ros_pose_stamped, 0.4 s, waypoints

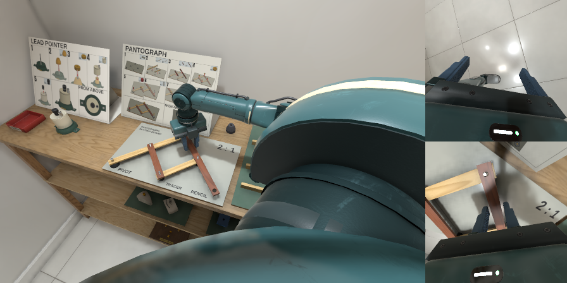R 473 -382 882, 0 0 -100, -41 -91 0, 32. L 200 254 547, -31 47 -82, 92 -6 -39, 110. Base. Head -48 46. Camera 83 -60 1427, 46 -52 -72, -75 -66 0
right_pose: {position: {x: 0.4729, y: -0.3815, z: 0.8822}, orientation: {x: 0.978, y: -0.208, z: 0.002, w: 0.002}}
right_gripper: {position: 0.0318}
left_pose: {position: {x: 0.2002, y: 0.2544, z: 0.5470}, orientation: {x: -0.729, y: -0.617, z: -0.036, w: 0.295}}
left_gripper: {position: 0.1100}
base: {forward: 0.0000, left: 0.0000, turn_left: 0.000}
head: {pan: -0.846, tilt: 0.810}

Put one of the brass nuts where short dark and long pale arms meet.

right_pose: {position: {x: 0.4704, y: -0.3821, z: 0.9057}, orientation: {x: 0.978, y: -0.208, z: 0.004, w: 0.002}}
left_pose: {position: {x: 0.2003, y: 0.2544, z: 0.5471}, orientation: {x: -0.729, y: -0.617, z: -0.036, w: 0.295}}
base: {forward: -0.0001, left: 0.0000, turn_left: 0.000}
